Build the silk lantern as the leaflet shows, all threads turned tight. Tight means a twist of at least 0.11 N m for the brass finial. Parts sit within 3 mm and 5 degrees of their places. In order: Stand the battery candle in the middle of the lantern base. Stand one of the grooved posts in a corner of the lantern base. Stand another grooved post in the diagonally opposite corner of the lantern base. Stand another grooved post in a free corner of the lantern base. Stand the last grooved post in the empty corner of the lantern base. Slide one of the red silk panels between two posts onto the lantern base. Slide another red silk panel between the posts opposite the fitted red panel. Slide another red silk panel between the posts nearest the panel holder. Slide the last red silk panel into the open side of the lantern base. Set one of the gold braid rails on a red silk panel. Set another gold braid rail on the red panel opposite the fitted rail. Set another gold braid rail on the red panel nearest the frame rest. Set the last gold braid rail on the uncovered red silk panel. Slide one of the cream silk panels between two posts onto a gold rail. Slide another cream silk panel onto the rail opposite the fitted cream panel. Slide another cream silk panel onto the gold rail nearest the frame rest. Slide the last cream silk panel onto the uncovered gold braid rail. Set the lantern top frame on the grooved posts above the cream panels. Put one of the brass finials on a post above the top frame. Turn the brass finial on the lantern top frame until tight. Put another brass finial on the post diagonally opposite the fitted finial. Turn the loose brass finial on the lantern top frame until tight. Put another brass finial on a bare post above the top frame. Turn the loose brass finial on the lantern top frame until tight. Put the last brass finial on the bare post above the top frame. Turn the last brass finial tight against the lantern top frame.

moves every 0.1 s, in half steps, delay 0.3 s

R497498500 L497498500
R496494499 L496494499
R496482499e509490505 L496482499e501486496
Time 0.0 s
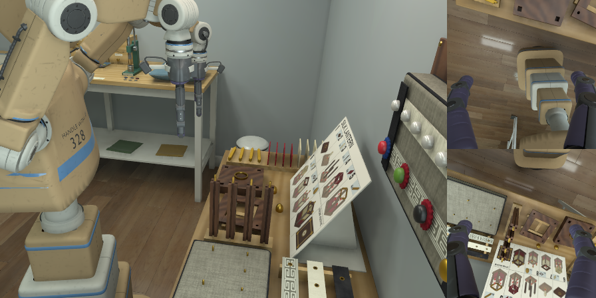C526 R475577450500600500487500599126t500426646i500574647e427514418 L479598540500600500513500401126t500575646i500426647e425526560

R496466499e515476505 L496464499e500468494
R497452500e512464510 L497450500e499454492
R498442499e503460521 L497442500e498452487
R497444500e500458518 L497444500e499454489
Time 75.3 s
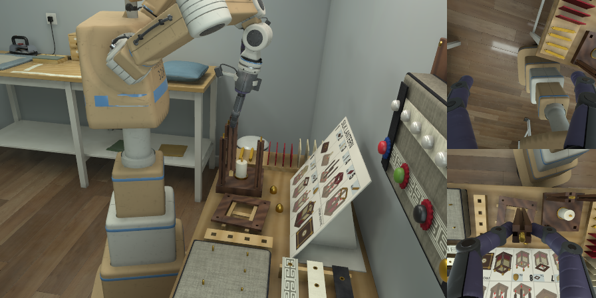C526 R508590487480598503516500599015t500484645i500516646e487514444 L521571616500600500516500401126t500575646i500426647e461494628

hold
R503496537t500515494i500477489e512484532
R507496575e520468562
R516496608e531466593
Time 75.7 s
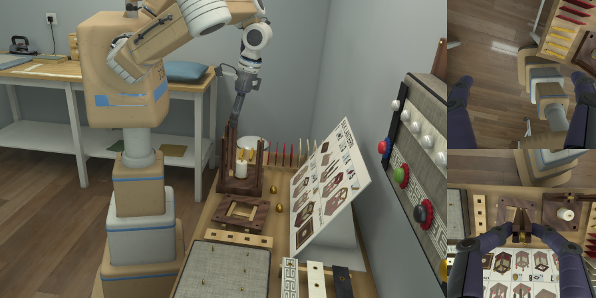C526 R508591486480598504516500599015t500484645i500516646e487514444 L521571615500600500516500401126t500575646i500426647e461494628

R524496626500498500500e540480610
R539496633e544494627
R553498629501498498500e536504636
R568498621
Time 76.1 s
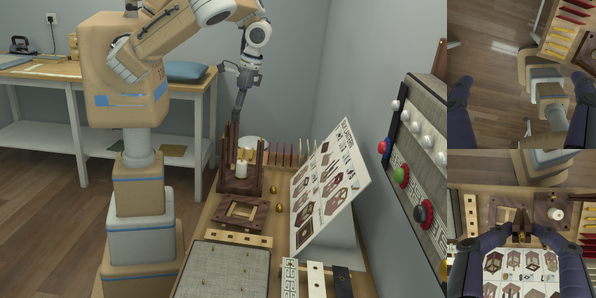C526 R511590502480598503516501599015t500484646i500516646e493508461 L521571615500600500516500401126t500575646i500426647e461494628

R576502608
R572522588
R559548566503498497500
R538578538
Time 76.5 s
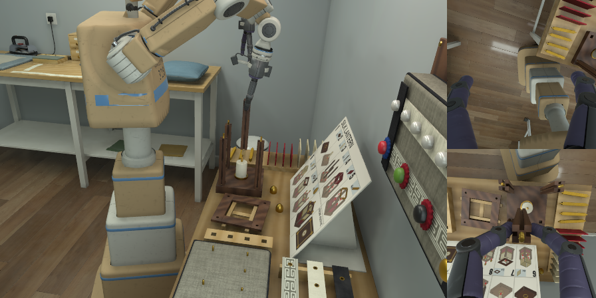C526 R523590528479598502515501599015t500484646i500516646e498510490 L521571615500600500516500401126t500575646i500426647e461493628

R520592517501498498500
R506584505
R500558500
R497528497
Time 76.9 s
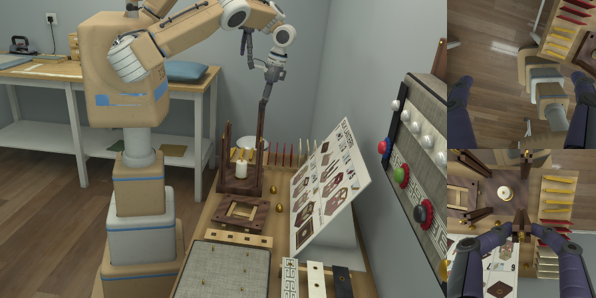C526 R534602540479598502514501599015t500484646i500516646e502523506 L521571616500600500516500401126t500575646i500426647e460493628

hold
hold
hold
hold
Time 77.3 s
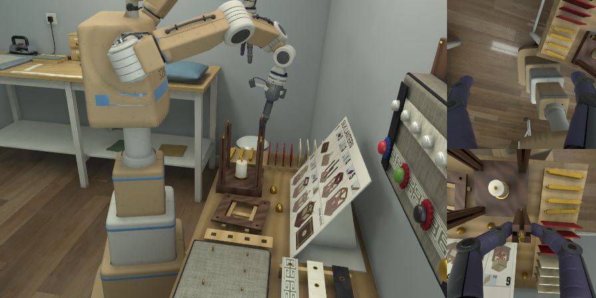C526 R535613540479598502513500599015t500484646i500516646e504528505 L521571615500600500516500401126t500575646i500426647e460493628

hold
R495498496
hold
R495498496
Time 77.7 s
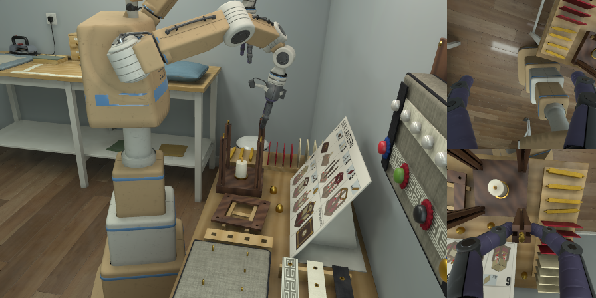C526 R535613540480598503513500599015t500484646i500516646e504528505 L521571615500600500516500401126t500575646i500426647e460493628

hold
hold
hold
R494500498
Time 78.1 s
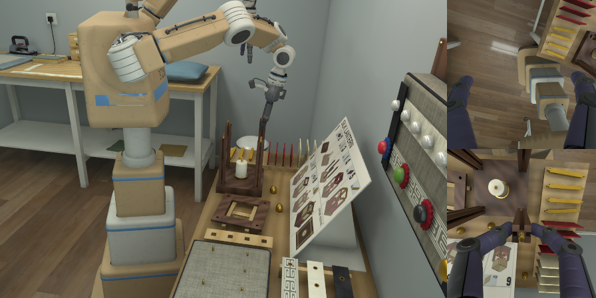C526 R535613540480598503513500599015t500484646i500516646e504528505 L521571615500600500516500401126t500575646i500426647e460493628

R495504496500500497500
R497508497
R496510499
R496510499
R497508497
R497508497
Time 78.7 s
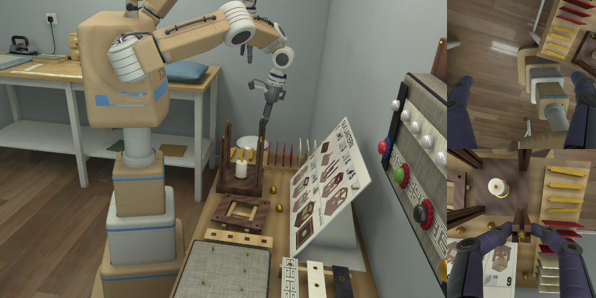C526 R535615540481598502513500599015t500484646i500516646e505529504 L521571615500600500516500401126t500575646i500426647e460493628

R496508499
R496508499
R497508497
R497508497
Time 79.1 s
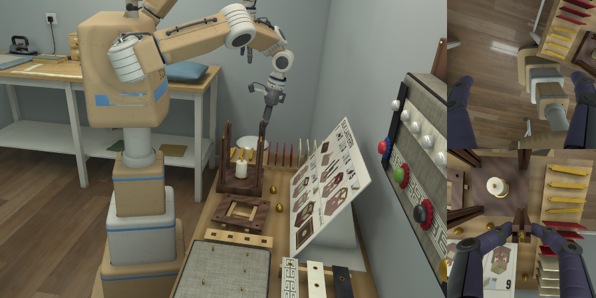C526 R535617540481598502513500599015t500484646i500516646e505530504 L521571615500600500516500401126t500575646i500426647e460493628

R496508499
R496508499
R496508499
R497506497
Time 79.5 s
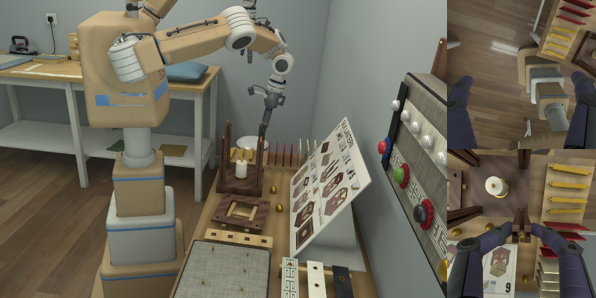C526 R535619540481598502513500599015t500484646i500516646e505532504 L521571615500600500516500401126t500575646i500426647e460493628

R496496499
hold
R496498499
hold
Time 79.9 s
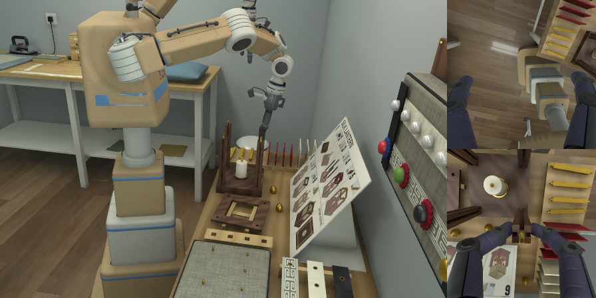C526 R535621540481598502513500599015t500484645i500516646e506533504 L521571615500600500516500401126t500575646i500426647e460493628

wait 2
Rt500513495i500481492
Rt500506498i500492497
Rt500499500i500501500
Rt500497500i500503500
Rt500495500i500504500
Rt500491500i500508500
hold
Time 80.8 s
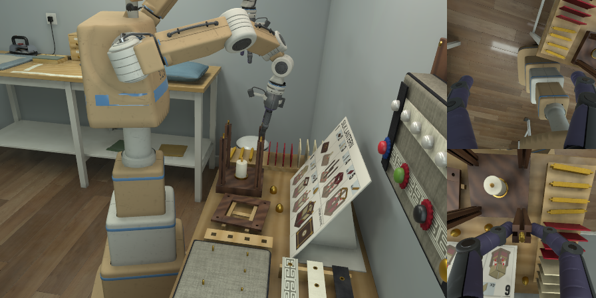C526 R535620540481598502513500599018t500483646i500517646e506533504 L521571615500600500516500401126t500575646i500426647e460493628

hold
R495496496t500499500
R495476496
R496450499
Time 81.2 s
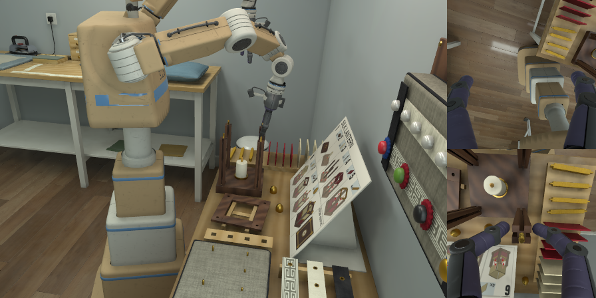C526 R535621540481598502513500599034t500474646i500524646e506533504 L521571615500600500516500401126t500575646i500426647e460493628

R496430499
R497426497
R503440484498500496500
R511460465498500493500
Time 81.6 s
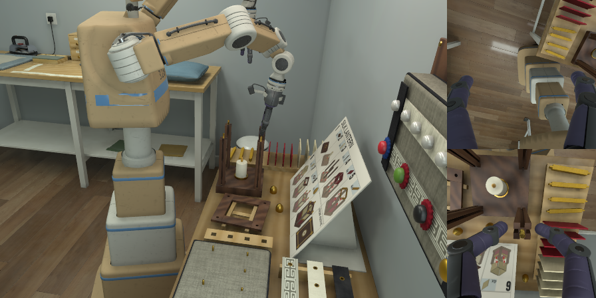C526 R535614540481598503513500599035t500473646i500526646e504527504 L521571615500600500516500401126t500575646i500426647e460493628

R526478436498500487500
R540492413497500485500
R544498406499500483500
R541498409499500483500
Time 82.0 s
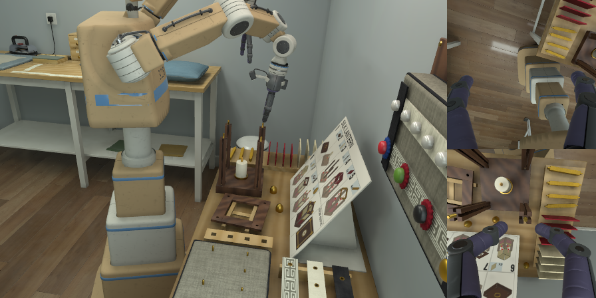C526 R537604535485599502513500599035t500473646i500526646e503521499 L521571616500600500516500401126t500575646i500426647e460493628

R530498428498500487500
R522496450498500490500
R512496474498500493500
hold
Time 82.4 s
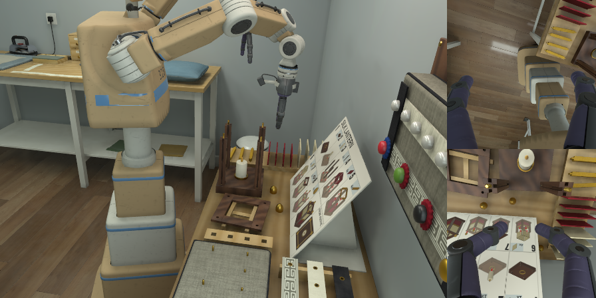C526 R547603517496600501513499599035t500473646i500526646e504519485 L521571615500600500516500401126t500575646i500426647e460493628

hold
hold
hold
R496498499
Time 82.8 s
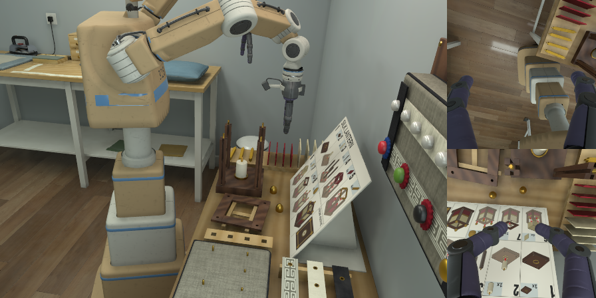C526 R550603512500600500513500599035t500474646i500526646e504519482 L521571615500600500516500401126t500575646i500426647e460493628

R494498500
R496498502
hold
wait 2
B499501494
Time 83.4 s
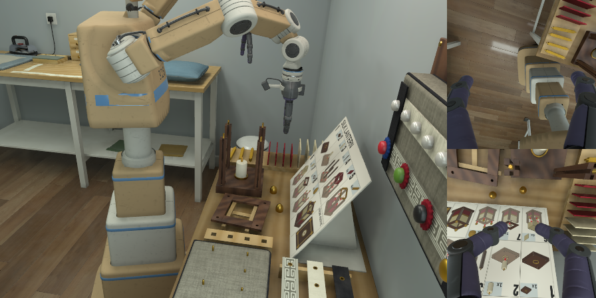C526 R550603512500600500513500599035t500474646i500526646e504519483 L521571615500600500516500401126t500575646i500426647e460493628

B496502480
B493503463
B490504449
B488505438
B486506430
